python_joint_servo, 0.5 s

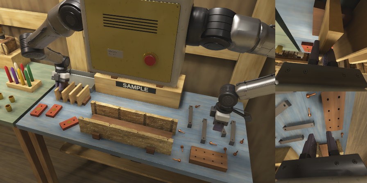R joints 46 78 -122 136 17 -56 -4, 130 -345 188, 1 0 -100, -100 -1 -1, 27. L joints 12 58 -46 63 68 -75 -4, 276 590 74, -42 2 -91, -3 -100 0, 13. Torso joints 633. Base. Camera -639 -188 888, 77 22 -60, 30 -95 2
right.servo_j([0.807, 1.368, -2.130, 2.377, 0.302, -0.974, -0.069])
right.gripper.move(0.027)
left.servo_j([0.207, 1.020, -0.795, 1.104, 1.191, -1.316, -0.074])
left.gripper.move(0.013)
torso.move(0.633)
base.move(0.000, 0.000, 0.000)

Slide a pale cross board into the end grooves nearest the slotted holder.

right.servo_j([0.806, 1.367, -2.130, 2.377, 0.302, -0.974, -0.069])
left.servo_j([0.180, 1.094, -0.775, 1.224, 1.219, -1.349, -0.022])
left.gripper.move(0.000)
